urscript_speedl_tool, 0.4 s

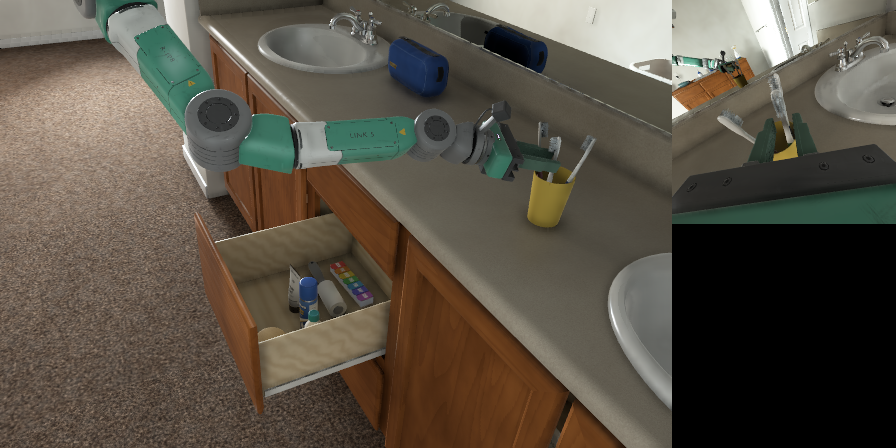R 382 458 879, 98 21 5, 2 12 -99, 24. Base. Camera 1085, 1 56 83, 100 -2 0

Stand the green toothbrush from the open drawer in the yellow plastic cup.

speedl(in_tool([-0.003, 0.000, -0.127, 0.00, 0.00, 0.00]), a=5)
rq_move(136)
set_base([0.000, 0.000, 0.000])
